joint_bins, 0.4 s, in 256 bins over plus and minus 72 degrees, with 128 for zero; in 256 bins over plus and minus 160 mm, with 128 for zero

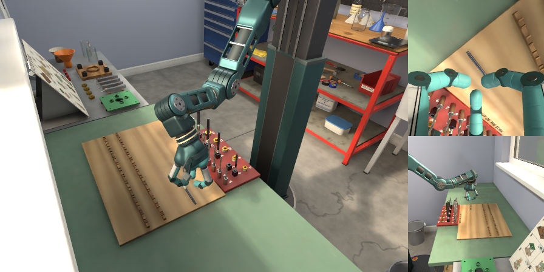R joints -28 37 67 39 -101 99, 490 288 73, 1 -3 -100, 46 -89 3, 18, tips 0 -17 136, 15 9 136, -15 8 136. Torso joints 652. Base. Camera 715 791 657, -37 -71 -60, -89 45 1

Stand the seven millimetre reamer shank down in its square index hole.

127 131 120 130 126 118 30 128 128 128 128 128 128 128 128 128 128 128 128 128
